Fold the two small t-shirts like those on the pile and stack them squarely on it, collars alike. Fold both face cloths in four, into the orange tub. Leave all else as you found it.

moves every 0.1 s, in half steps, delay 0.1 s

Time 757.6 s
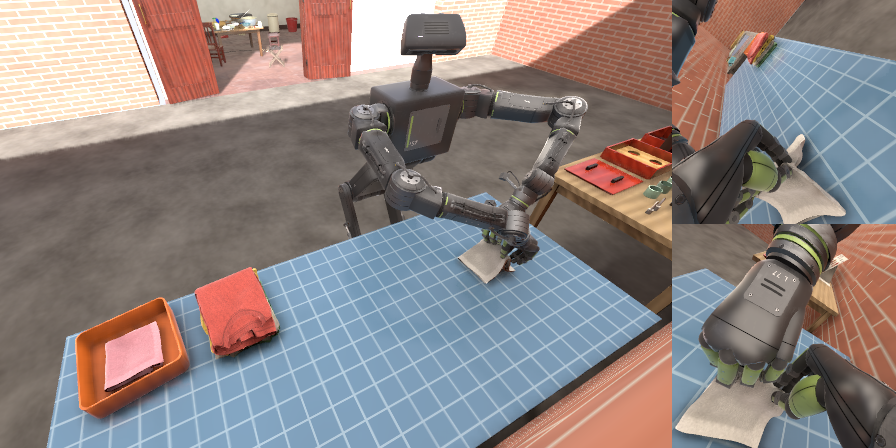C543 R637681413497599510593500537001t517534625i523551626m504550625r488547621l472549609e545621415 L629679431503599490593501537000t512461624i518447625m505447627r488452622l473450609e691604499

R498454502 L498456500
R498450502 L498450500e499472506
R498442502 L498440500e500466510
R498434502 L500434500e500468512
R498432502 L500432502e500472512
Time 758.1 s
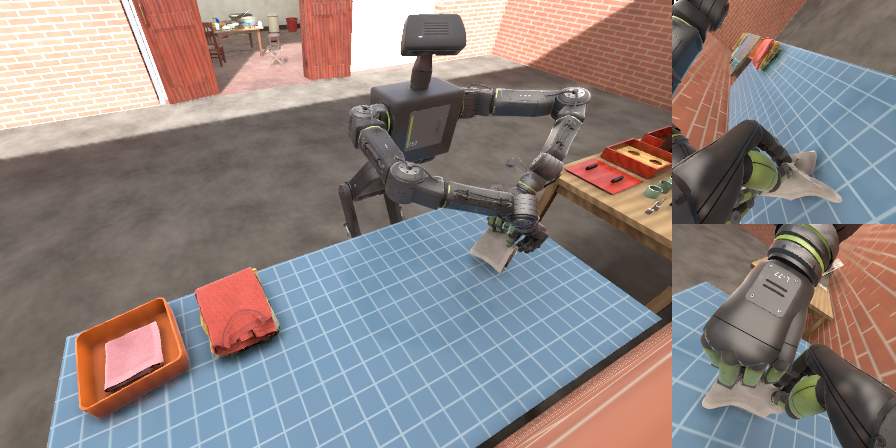C543 R637667413497599510593500537001t517534625i523551626m504550625r488547621l472549609e544613414 L629665431504599490593501537000t512461624i518447625m505447627r488452622l473450609e691596502

R498432502 L498432502e497472509
R498432502 L498432500e497472509
R500440502 L498442500e497476509
R500458502 L498458500
R498472502 L500472500
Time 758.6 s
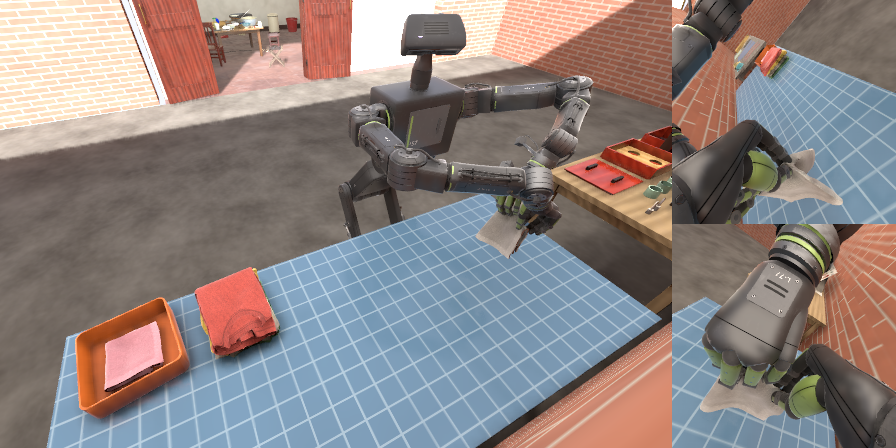C543 R637649413497599510593500537001t517534625i523551626m504550625r488547621l472549609e545604414 L629648431503599490593501537000t512461624i518447625m505447627r488453622l473450609e690590505

R498474502 L498476500
R498480502e502484502 L498482502
Re502486502 L498490502
hold
hold
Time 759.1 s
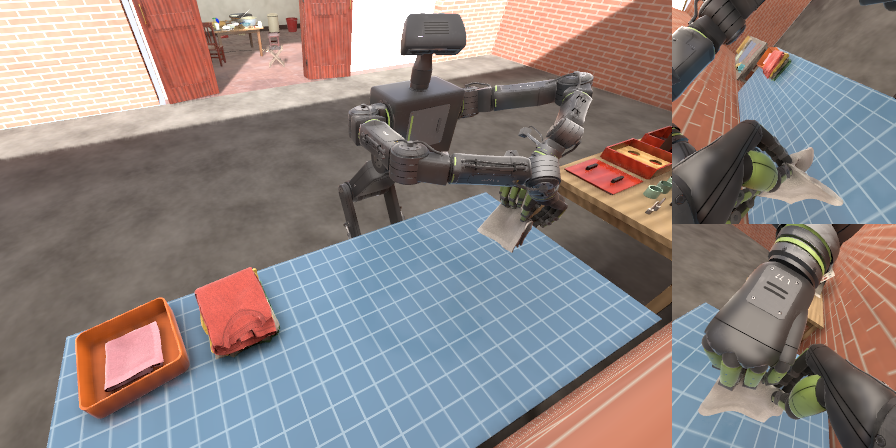C543 R637645413496599510593500537001t517534625i523551626m504550625r488547621l472549609e545601415 L629643431503599490593501537000t512461624i518447625m505447627r488453622l473450609e690588505

hold
hold
hold
hold
hold
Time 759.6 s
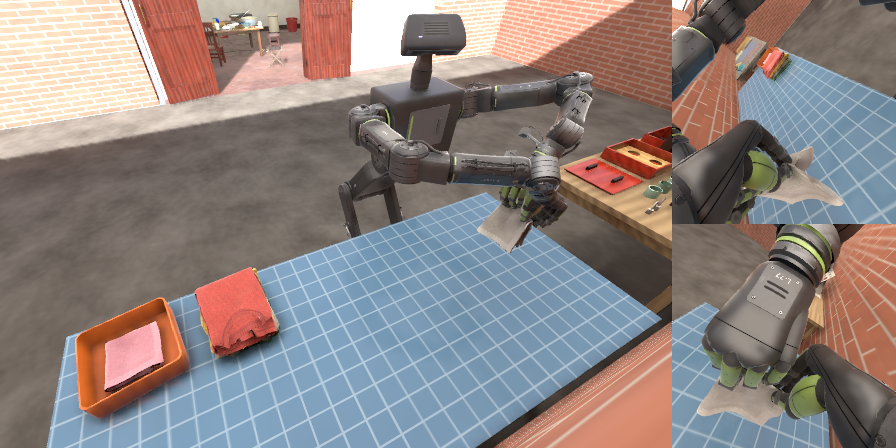C543 R637645413496599510593500537001t517534625i523551626m504550625r488547621l472549609e545601415 L629643431503599490593501537000t512461624i518447625m505447627r488453622l473450609e690588505

hold
hold
hold
hold
hold
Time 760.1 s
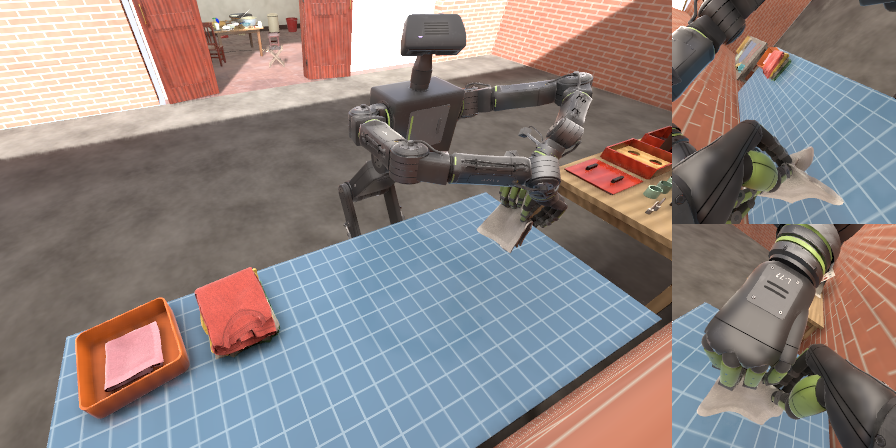C543 R637645413496599510593500537001t517534625i523551626m504550625r488547621l472549609e545601415 L629643431503599490593501537000t512461624i518447625m505447627r488453622l473450609e690588505

hold
B500497500
B499493500
B498488501
B497484501
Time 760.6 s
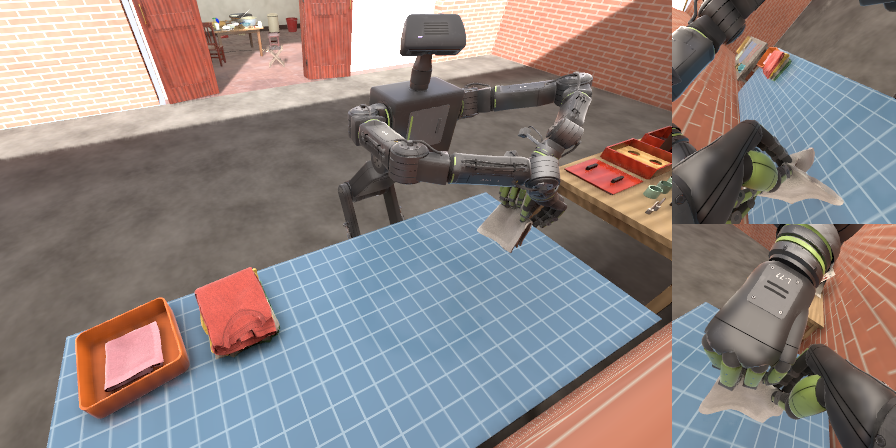C543 R635645413496599510593500537001t517534625i523551626m504550625r488547621l472549609e542601414 L628643430503599490593501537000t512461624i518447625m505447627r488453622l473450609e687588504

B496479501
B496475501
B495471501
B494466502
B493462502
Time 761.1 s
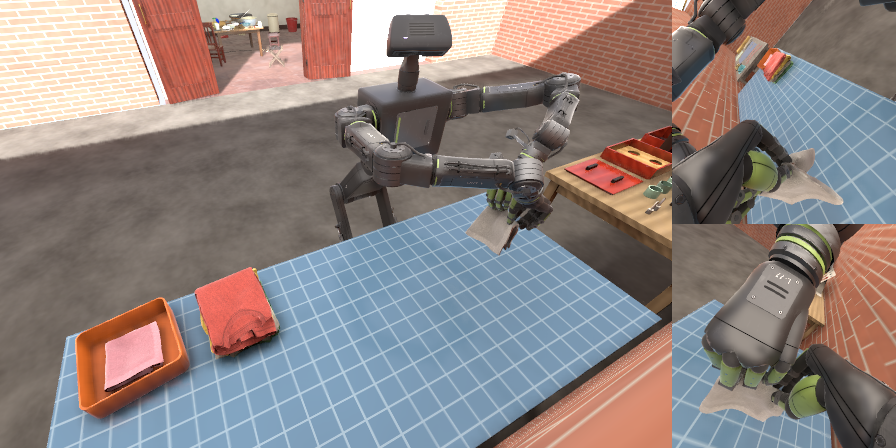C543 R623645409496599510593500538001t517534625i523551626m504550625r488547621l472549609e529601410 L615643427503599490593501537000t512461624i518447625m505447627r488453622l473450609e673588501

B493459502
B493455502
B492451502
B491448502
B491445503
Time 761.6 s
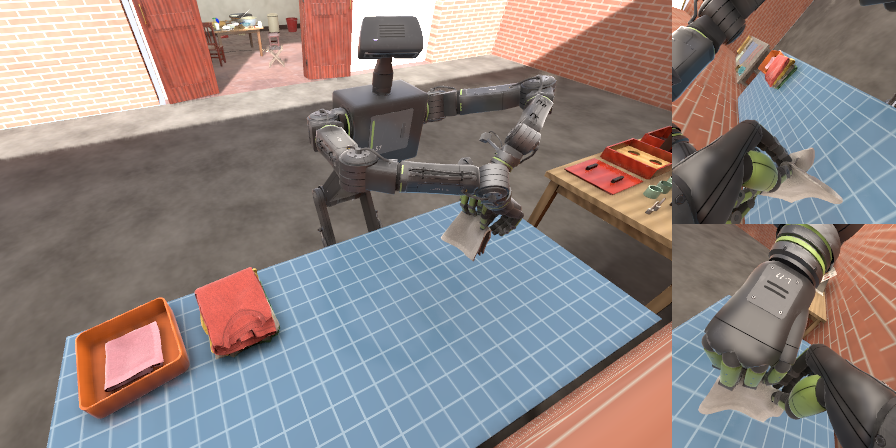C543 R600645403496599510592500538001t517534625i523551626m504550625r488547621l472549609e505601403 L592643421503599490592501538000t512461624i518447625m505447627r488453622l473450609e649588495

B491442503
B490440503
B489437503
B489434503
B489433503
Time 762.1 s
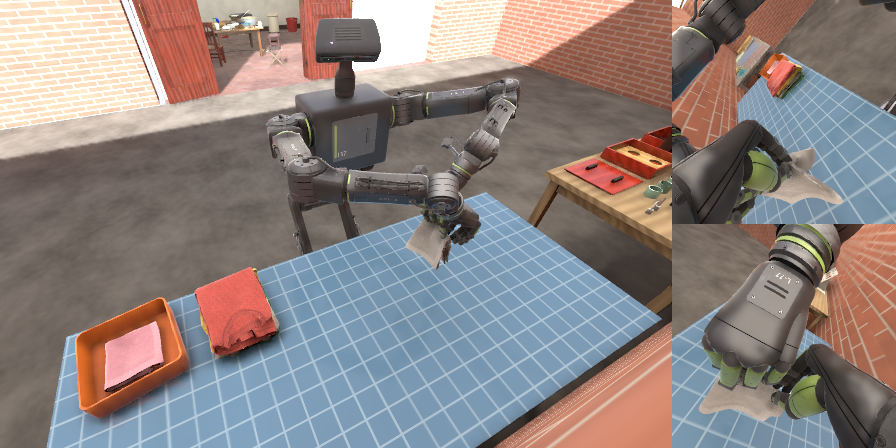C543 R569645395496599510592500539001t517534625i523551626m504550625r488547621l472549609e473601392 L561643412504599490592501539000t512461624i518447625m505447627r488453622l473450609e616588487

B488432503
B488430503
B488429504
B488428504
B488428503
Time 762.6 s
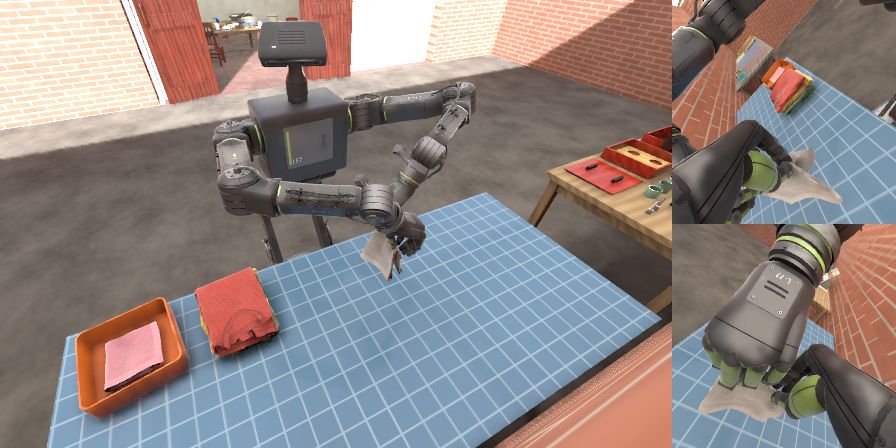C543 R534645384496599510591500541001t517534625i523551626m504550625r488547621l472549609e438601381 L525643401504599490591501540000t512461624i518447625m505447627r488453622l473450609e579588477

B488428503
B488428504
B488429504
B488429503
B488430503
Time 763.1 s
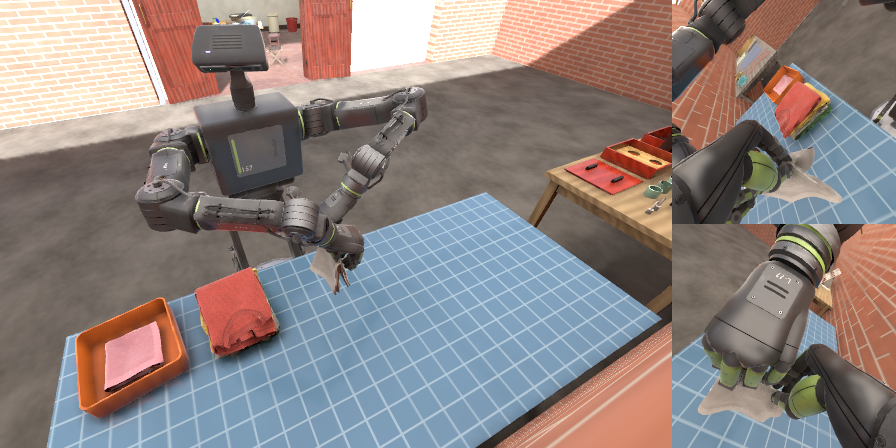C543 R497645373496599510591500542001t517534625i523551626m504550625r488547621l472549609e401601368 L488643390504599490591501542000t512461624i518447625m505447627r488453622l473450609e542588466

B489431503
B489433503
B489435503
B489437503
B490440503
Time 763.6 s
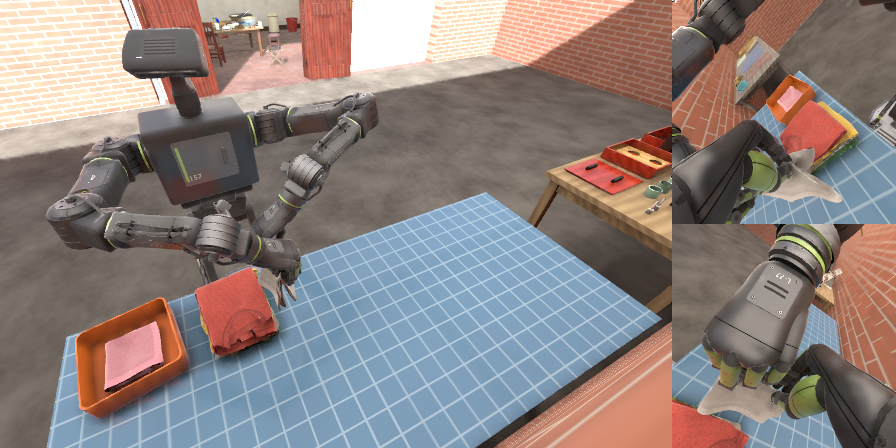C543 R463645362496599510590500543001t517534625i523551626m504550625r488547621l472549609e368601356 L454643379504599490590501543000t512461624i518447625m505447627r488453622l473450609e507588455

B491443503
B491445503
B491448502
B492451502
B492455502
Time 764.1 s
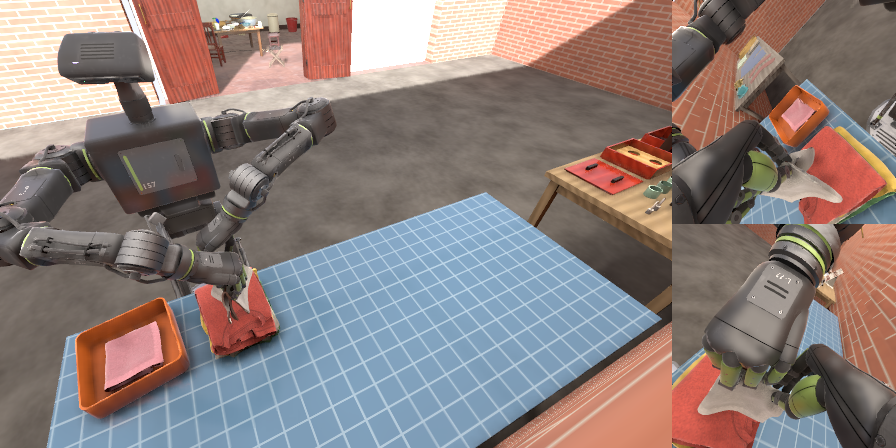C543 R435645352496599510590500544001t517534625i523551626m504550625r488547621l472549609e341601346 L426643369504599490590500543000t512461624i518447625m505447627r488453622l473450609e479588447

B493459502
L500502502 B494463502
B495467502
B495471502
B496475501
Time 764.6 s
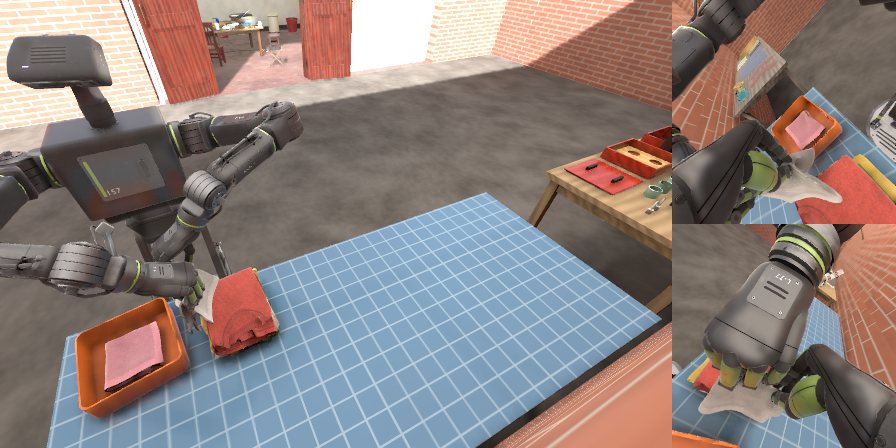C543 R416645346496599510590500544001t517534625i523551626m504550625r488547621l472549609e323601339 L407643362504599490590500544000t512461624i518447625m505447627r488453622l473450609e461588441

B496480501
B497485501
B498489500
B499493500
hold
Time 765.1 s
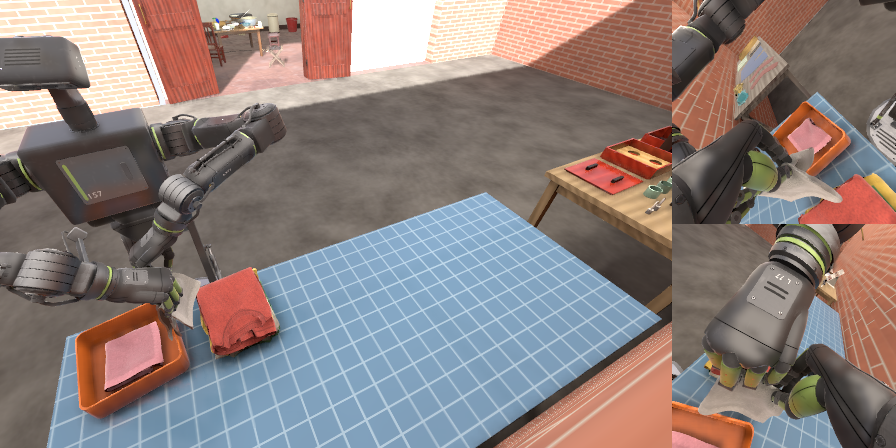C543 R408645343496599510590500545001t517534625i523551626m504550625r488547621l472549609e316601337 L398643360504599490590500544000t512461624i518447625m505447627r488453622l473450609e453588438

hold
hold
hold
hold
hold
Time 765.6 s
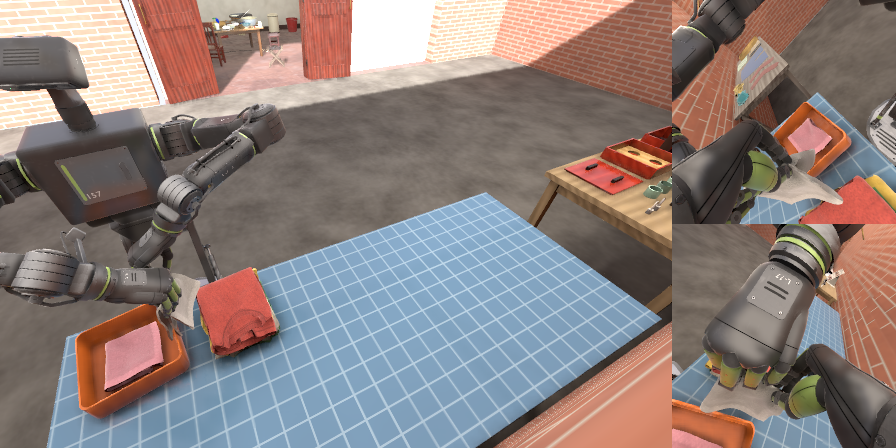C543 R408645343496599509589500545001t517534625i523551626m504550625r488547621l472549609e316601337 L398643360504599490590501544000t512461624i518447625m505447627r488453622l473450609e453588438

hold
hold
hold
hold
hold
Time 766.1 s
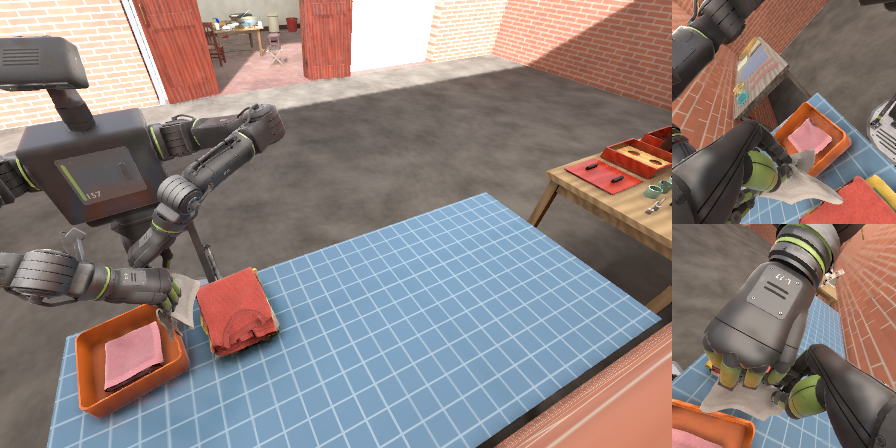C543 R408645343496599509589500545001t517534625i523551626m504550625r488547621l472549609e316601337 L398643360504599490590501544000t512461624i518447625m505447627r488453622l473450609e453588438

hold
hold
hold
hold
hold
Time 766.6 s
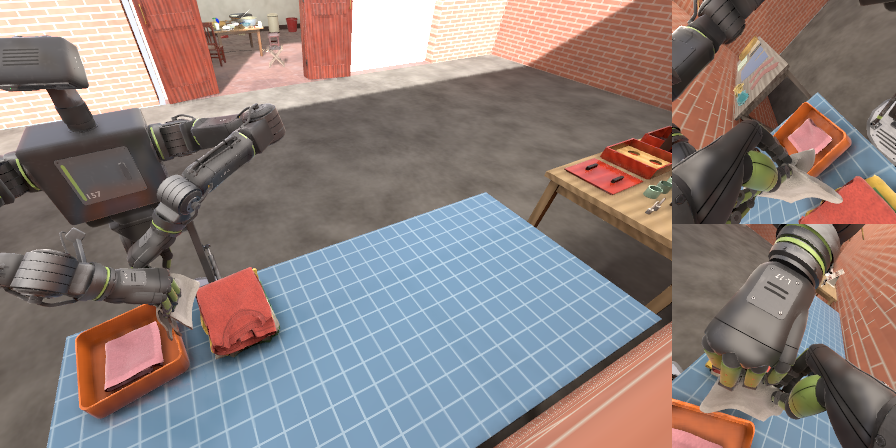C543 R408645343496599509589500545001t517534625i523551626m504550625r488547621l472549609e316601337 L398643359504599490590501544000t512461624i518447625m505447627r488453622l473450609e453588438

hold
hold
hold
hold
hold
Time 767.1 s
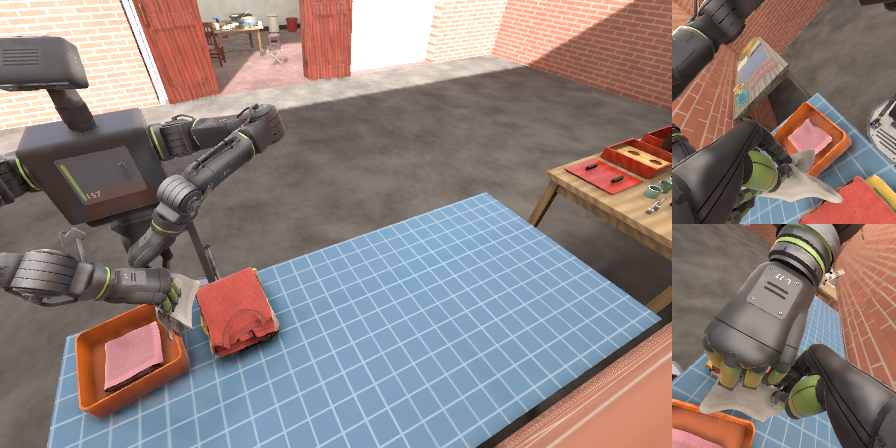C543 R408645343496599509589500545001t517534625i523551626m504550625r488547621l472549609e316601337 L398643359504599490590501544000t512461624i518447625m505447627r488453622l473450609e453588438

hold
hold
hold
hold
hold
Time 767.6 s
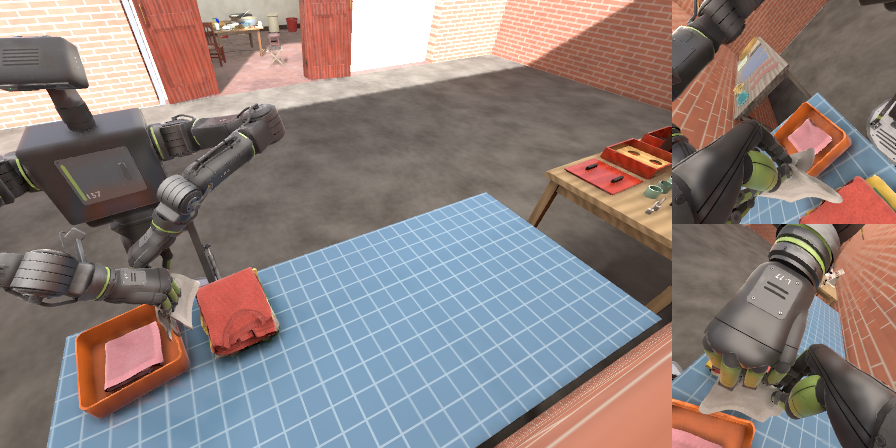C543 R408645343496599509589500545001t517534625i523551626m504550625r488547621l472549609e316601337 L398643360504599490590501544000t512461624i518447625m505447627r488453622l473450609e453588438

hold
R490508504501494496500 L488508504503494493500
R483516507505488491500 L479516506506488487500
R477520508506486489500 L470520505510484484500
R475524508508484488500 L466524506511484482500
R475528508508486487500 L466528506513488480500
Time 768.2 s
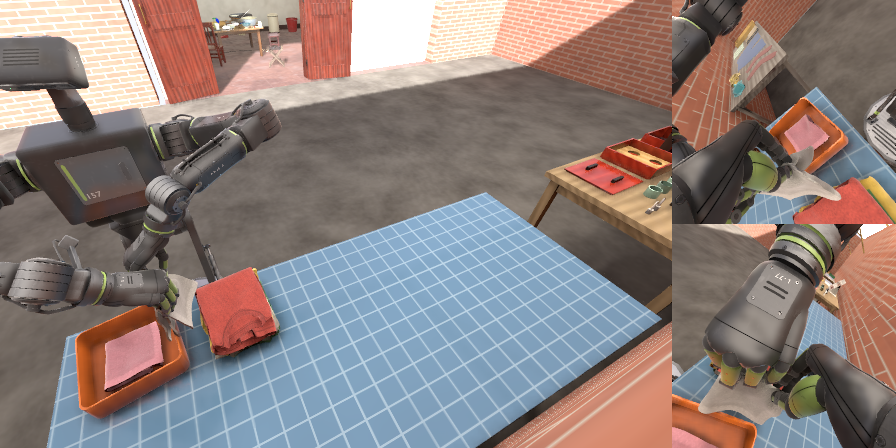C543 R405648344501599513585492552001t517534625i523551626m504550625r488547621l472549609e311607334 L394646360514599497585490552000t511461624i518447625m505447627r488453622l473450609e448581433

R473532507510490484500 L466530506512492478500
R471532507512496484500 L468532505514494475500e446464446
R471534507512498484500 L468534505514498475500e442470445
R470536505512500484500 L470534505514500477500e444480446
R472536505512500484500 L472534505515500479500e447490448
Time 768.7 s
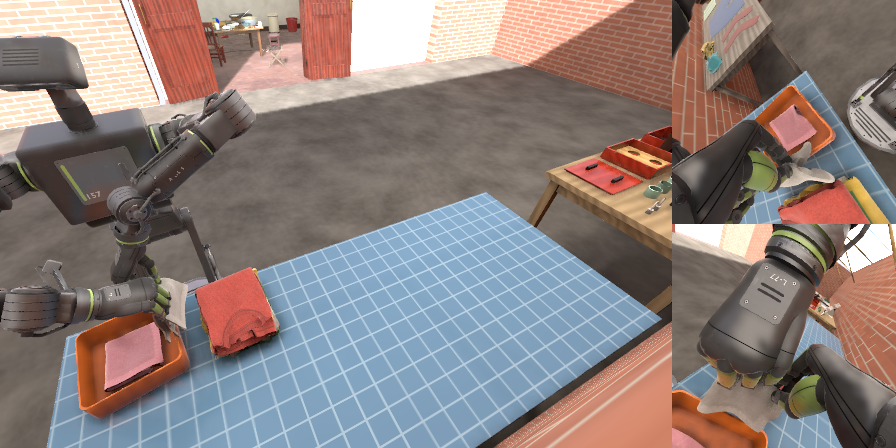C543 R398657346514596523579475556001t518535625i523551626m504550625r488547621l472549609e299620332 L386655362535593511577465554000t512461624i518447625m505447627r488453622l473450609e434573419

R476532504510500484500 L476532504513500482500
R480528503508500487500 L480528503512500484500
R488516502507500493500 L488516504506500489500e480510475
Le497508492
R500502502
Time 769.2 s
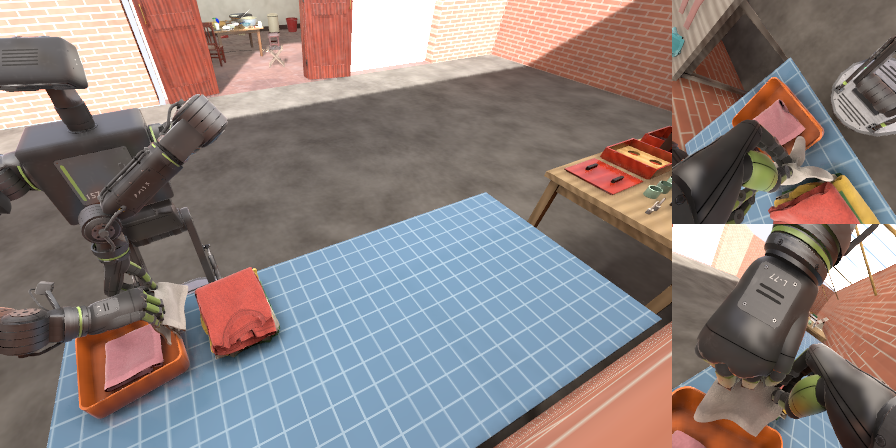C543 R393663346525592530576462553001t518535624i523552626m504550626r488547621l472549609e292628332 L382661363547586520571450550000t512461624i518447625m505447627r488453622l473450609e426574410

hold
hold
hold
R501500504
L500502502
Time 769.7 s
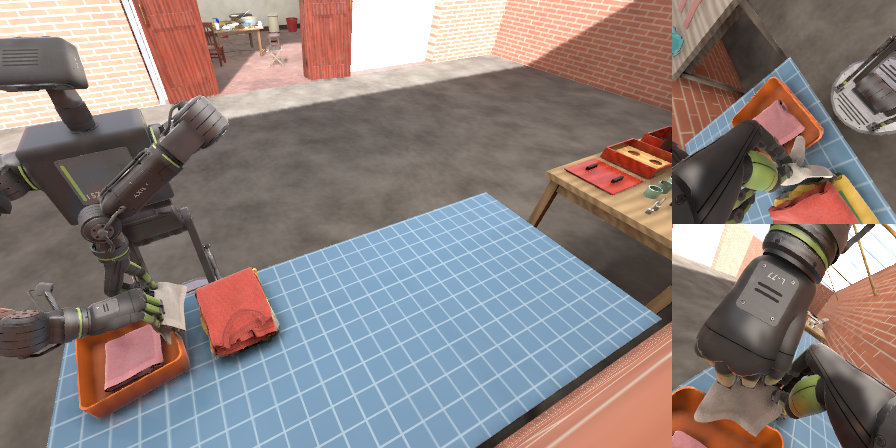C543 R393663347524592530576463553001t518535624i523552626m504550626r488547621l472549609e292628332 L382661363547586520571450550000t512461624i518447625m505447627r488453622l473450609e426574410

hold
hold
hold
hold
R500502502 L500502502
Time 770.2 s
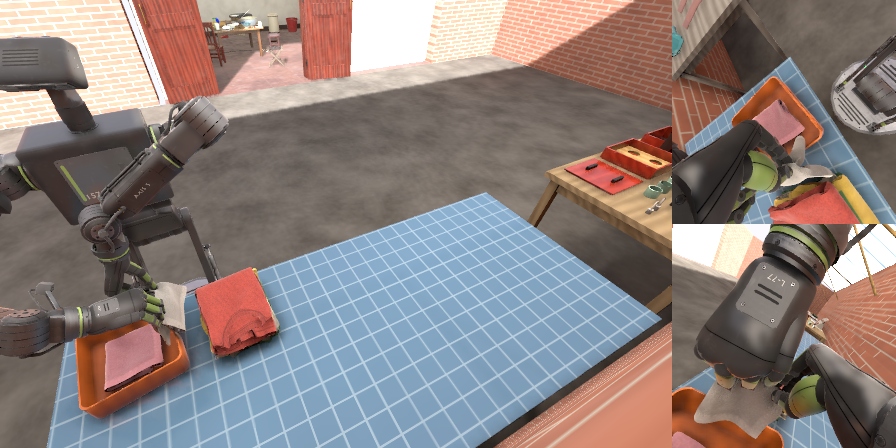C543 R393663347524592530576463553001t518535624i523552626m504550626r488547621l472549609e292628332 L382661363547586520571450550000t512461624i518447625m505447627r488453622l473450609e426574410

R498506500 L498506500
R496510501 L496510501
R496512499 L496512501
R496512499 L496512501e505516493
R496512499498500498500 L494510499
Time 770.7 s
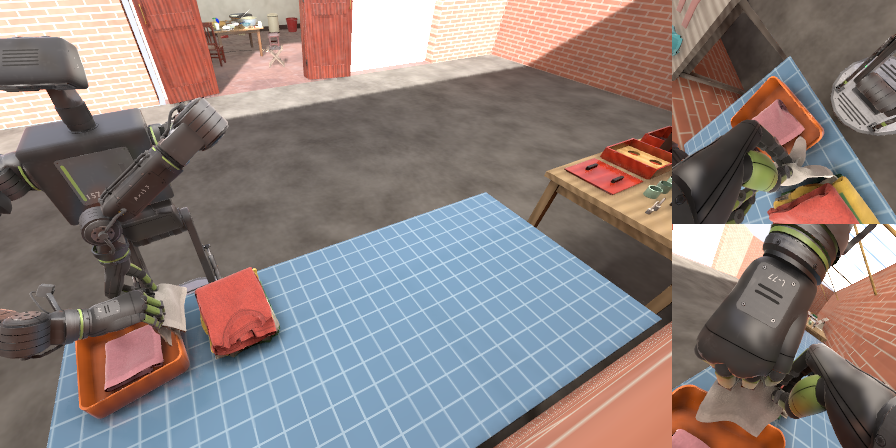C543 R393665346524592530576463553001t518535624i523552626m504550626r488547621l472549609e292629333 L382663362547586520571450550000t512461624i518447625m505447627r488453622l473450609e426576409

R496510499 L496510499
R494510499e498496498 L494510499
R494510499e498498500 L494512499e503516493
R496510499 L493510497502502500500
R493510497 L495510497
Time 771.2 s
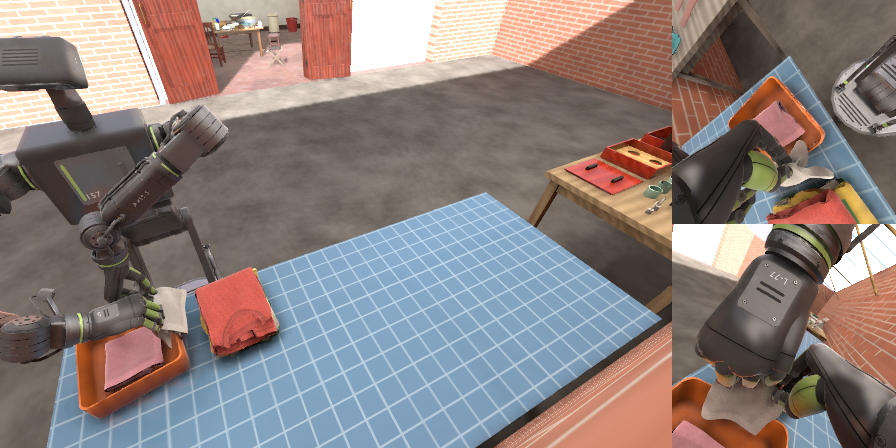C543 R392668346525592529576463553001t518535624i523552626m504550626r488547621l472549609e291630333 L380666362547586520571450549000t512461624i518447625m505447627r488453622l473450609e426580407

R493508497 L493508497500500500500
R491508497 L491508497e501512494
R491508497 L491508497
R493508497 L493508497
R493506497 L491506497e499514494
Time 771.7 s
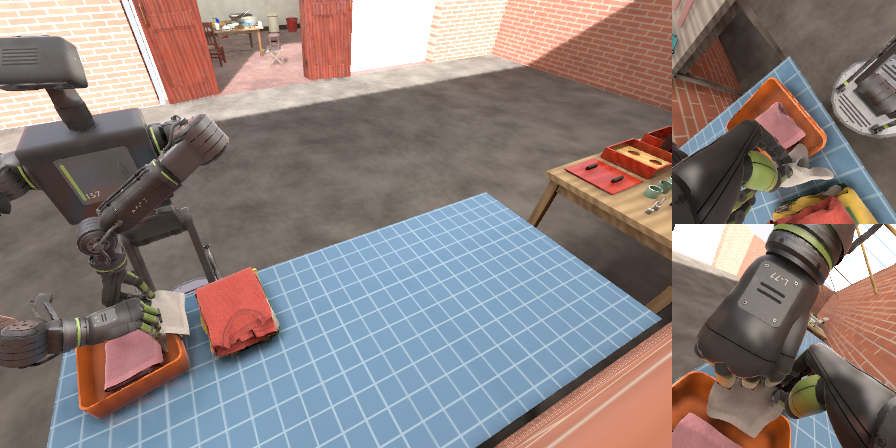C543 R390670344525592529576463553001t518535624i523552626m504550626r488547621l472549609e289631333 L379668360547586520571450549000t512461624i518447625m505447627r488453622l473450609e425582405

R491504497 L489506498e501516494
R491504497 L491506495
R491506495 L491506495
R489506496 L491506495
R489506496 L491504495
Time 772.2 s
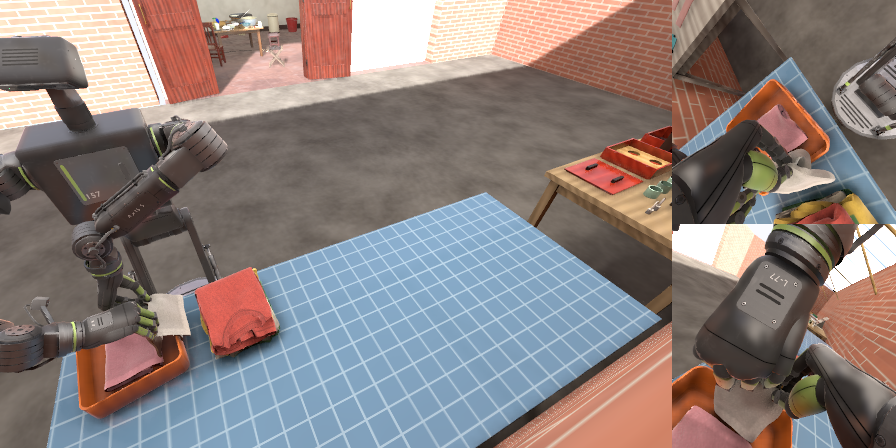C543 R388671343525592529576463553001t518535624i523552626m504550626r488547621l472549609e287631333 L376669359547586520571450549000t512461624i518447625m505447627r488453622l473450609e424585403

R491506495 L491504497
R491506495 L491506497
R491504497 L491506495
R491504497 L489506496
R491504495 L489506498
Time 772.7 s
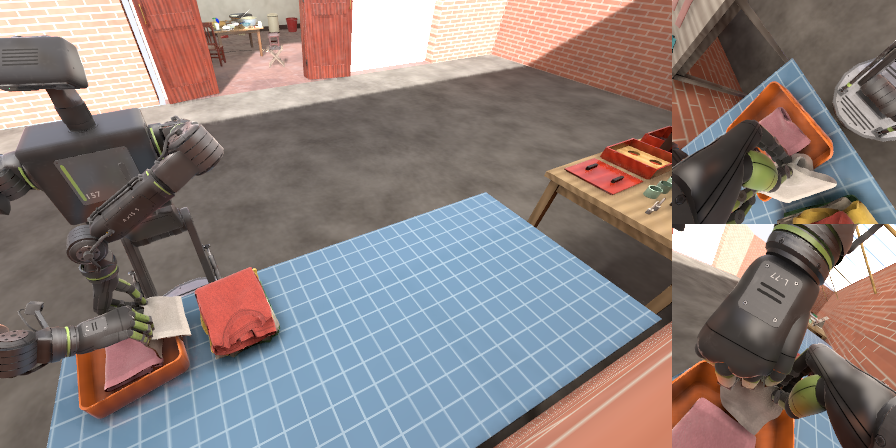C543 R385672341525592529576463553001t518535624i523552626m504550626r488547621l472549609e286632333 L374670357547586520571450549000t512461624i518447625m505447627r488453622l473450609e422586401

R491506495 L491506497
R491506495 L491504495498500502500
R491506495 L491504495
R491506495 L491506495
R491506495 L491506497
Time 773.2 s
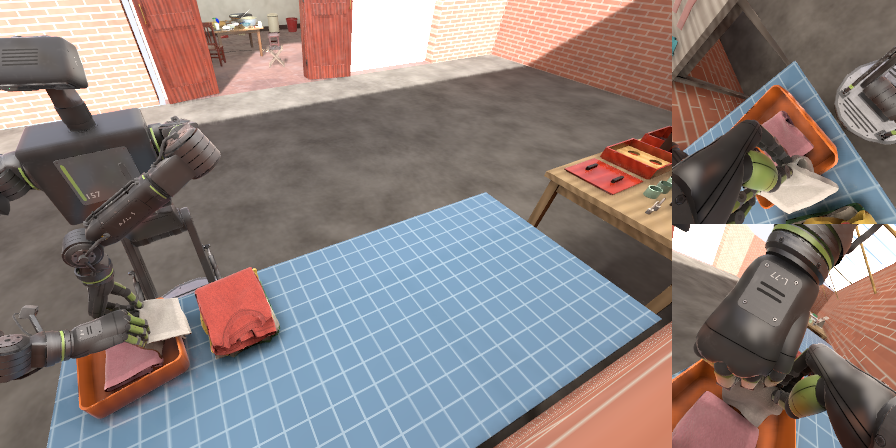C543 R383674339525592529576463553001t518535624i523552626m504550626r488547621l472549609e284633334 L371672355546587520572451549000t512461624i518447625m505447627r488453622l473450609e421588399

R491504495 L491506497
R491504497 L491506497
R491506497 L491506495
R491506495 L493504495498500502500
R491506495 L493504497
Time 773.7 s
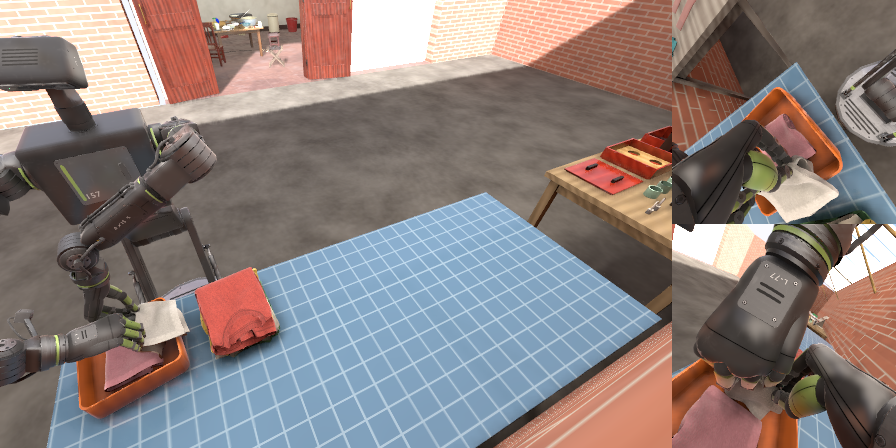C543 R380675338525592529576463553001t518535624i523552626m504550626r488547621l472549609e283634334 L369673354546587520572451549000t512461624i518447625m505447627r488453622l473450609e419589398

R491504495 L491506497
R491504495 L491506497498500500500
R491506495 L491506497
R493506497e498496498 L491506497
R493506497 L491506495
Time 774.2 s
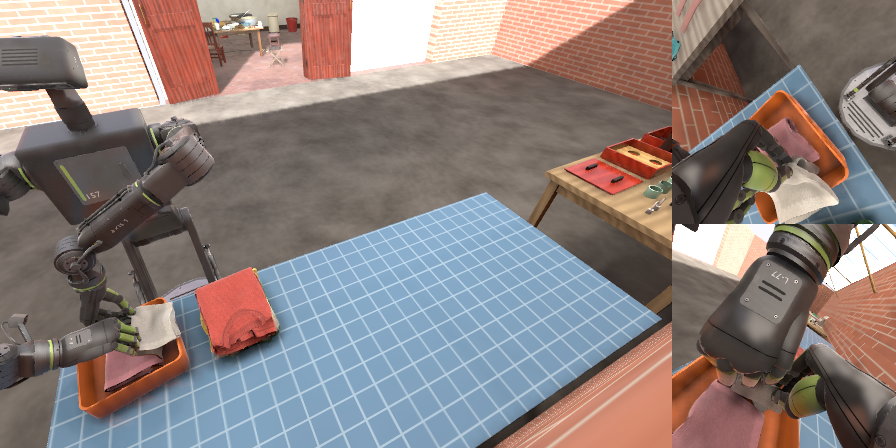C543 R378676336525592529576463553001t518535624i523552626m504550626r488547621l472549609e281634334 L367674352545587518572452550000t512461624i518447625m505447627r488453622l473450609e417590396

R491506497 L493506497498500502500
R491506497 L493506497
R491506497 L491506497
R491506495 L491506497
R491506495 L491506497
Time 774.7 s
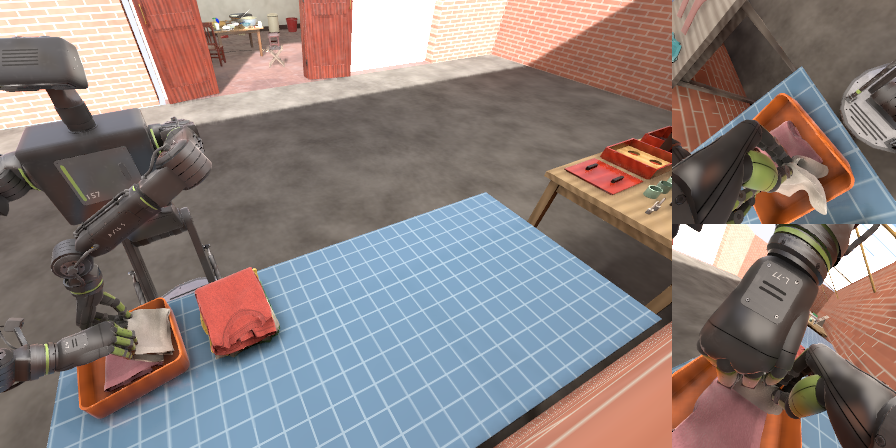C543 R376678335525592529576463553001t518535624i523552626m504550626r488547621l472549609e280634334 L365676351544588518573453550000t512461624i518447625m505447627r488453622l473450609e416592395

R493506495 L491508495498500502500
R493508497 L491508497
R491508497 L493506497
R491506497 L493506497
R493506497 L491508497
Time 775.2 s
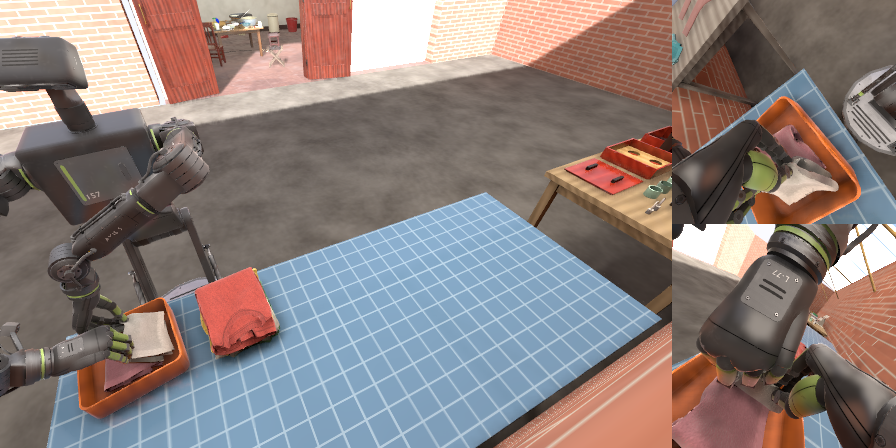C543 R374680333525592529576463553001t518535624i523552626m504550626r488547621l472549609e279635334 L362677349543589517573454550000t512461624i518447625m505447627r488453622l473450609e414594394

R493506497 L491508497e499516496
R493506497 L493506497498500502500e504518497
R493506495 L493506497e502516498
R491508497 L493506497e497514496
R491508497 L491508497e497516496
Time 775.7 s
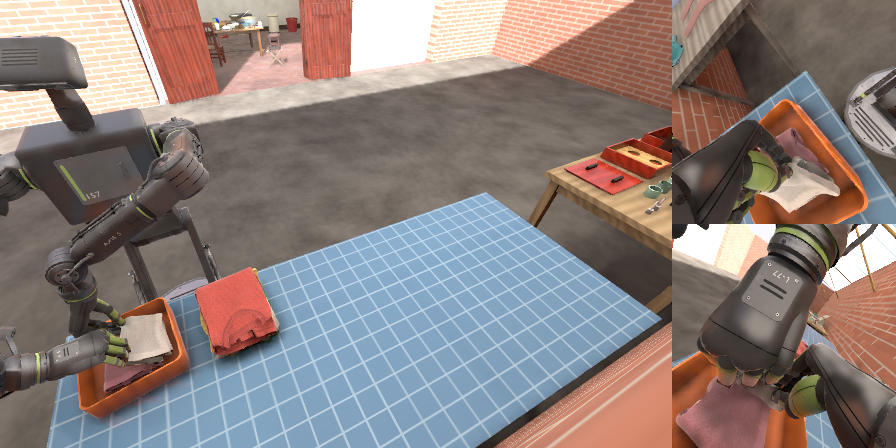C543 R372681331525592529576463553001t518535624i523552626m504550626r488547621l472549609e278636335 L360679348542589517574456551000t512461624i518447625m505447627r488453622l473450609e414598393

R491508497 L491508497498500500500e497514496
R493508497 L493508497498500502500e500512498
R493506497 L493508497e500514498
R493508497 L493508497e500518498
R491508495 L493506497498500500500e497518496
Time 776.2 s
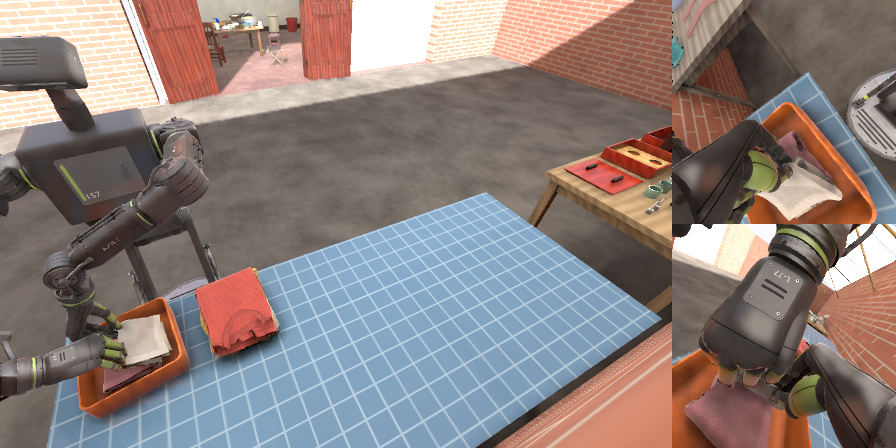C543 R370683330525592529576463553001t518535624i523552626m504550626r488547621l472549609e277636335 L358681346541590516574457551000t512461624i518447625m505447627r488453622l473450609e413602392

R491508497 L492508499e500518498
R493506497 L492508499498500502500
R493508497 L493508497
R493508497 L493508497498500502500e498514498
R493508497 L493508497e498518498
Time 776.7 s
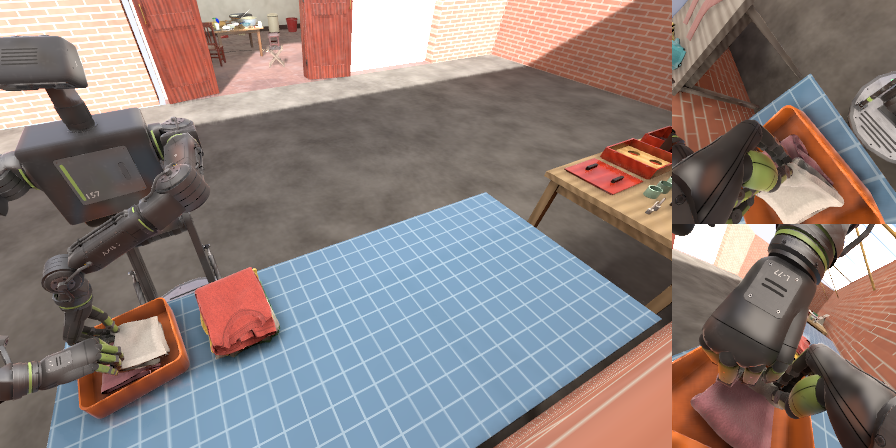C543 R368685329525592529576463553001t518535624i523552626m504550626r488547621l472549609e276637335 L356683345540590515575458551000t512461624i518447625m505447627r488453622l473450609e413606391

R493508497e500498500 L494508499498500502500e500520500
R493506497 L492506499e502522500
R493508497 L493508497498500502500
R494510499 L494512499498500502500
R493508497498500502500e500502500 L494508499e500516500
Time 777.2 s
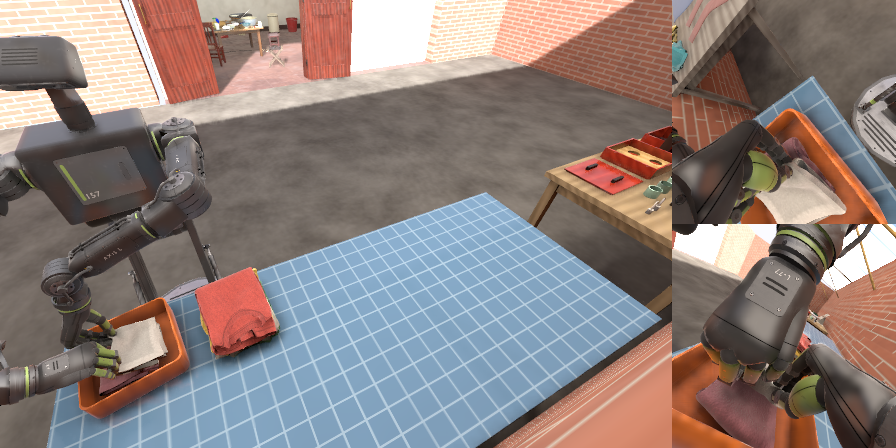C543 R366687327525592529576463553001t518535624i523552626m504550626r488547621l472549609e276637336 L354685343538591514576460552000t512461624i518447625m505447627r488453622l473450609e413611391

R493508497 L494508499498500502500e500522500
R493508497 L493510497498500502500
R495508497 L493508497498500502500
R495508497 L494508499496500503500
R494510499498498502500 L494508499e500518502
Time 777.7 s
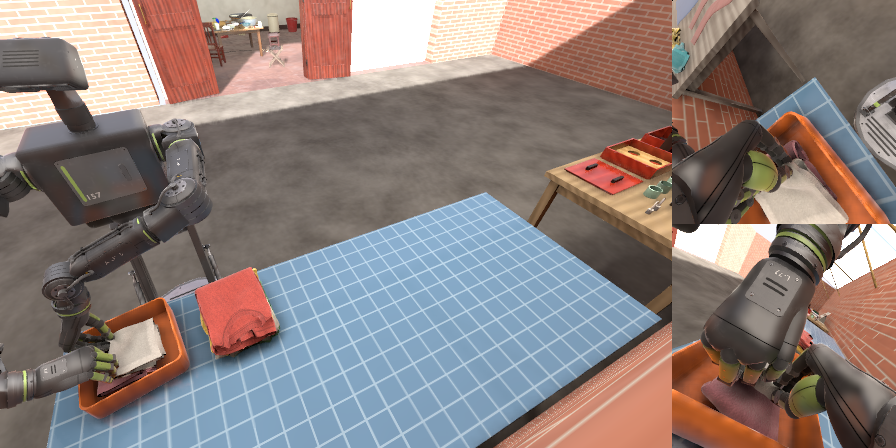C543 R364689326524593529576464553001t518535624i523552626m504550626r488547621l472549609e275638336 L352687342536592513576462552000t512461624i518447625m505447627r488452622l473450609e412615391

R494508499 L496510499498500502500
R496508499 L496510499498500502500
R493510497498500502500 L494510499498500502500
R493508497 L494508499496500503500
Le502514502
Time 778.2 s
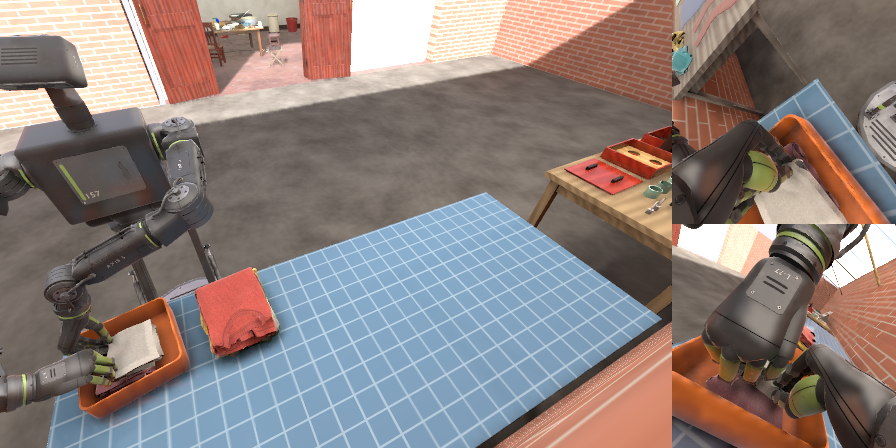C543 R362692325522593528577466554001t518535624i523552626m504550626r488547621l472549609e276638336 L351690341535593512577465553000t512461624i518447625m505447627r488452622l473450609e412618391

L500502502
hold
hold
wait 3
R502500502
hold
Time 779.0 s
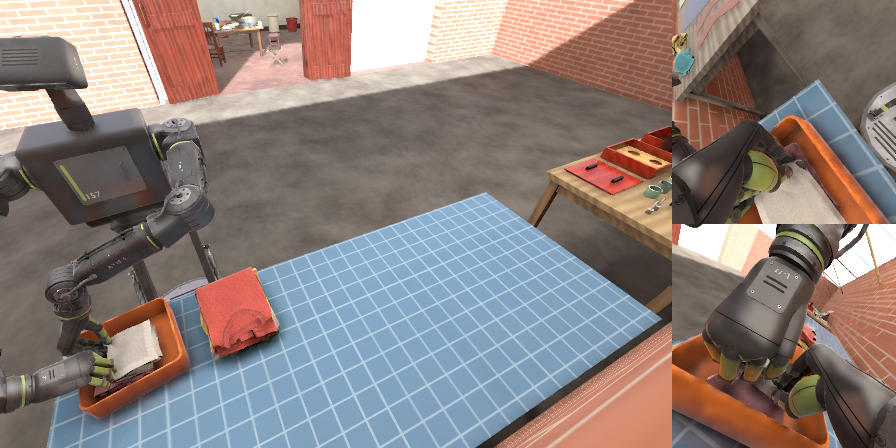C543 R362692325522593528577466554001t518535624i523552626m504550626r488547621l472549609e276638336 L351690341534593511577466553000t512461624i518447625m505447627r488452622l473450609e412619392

hold
hold
Rt501530487i496481491m501492496r500501501l500501500 L500502502500500502500t507472487i502515493m500510494r500500499
R498500502500502500500t499518494i498492497m500500498r499507501l499506500 Lt505485494i502507497m499503497r499494500l499494501e503516504
Rt498502499i499505499m500509500r500513501l499511500 Lt503502499i502495499m499493498r499485502l499490501
R498502502t497495500i499510499m500511500r500514500l500513500 L500500500498500502500t502509501i500490500m499490499r500489500l499488500e502514502
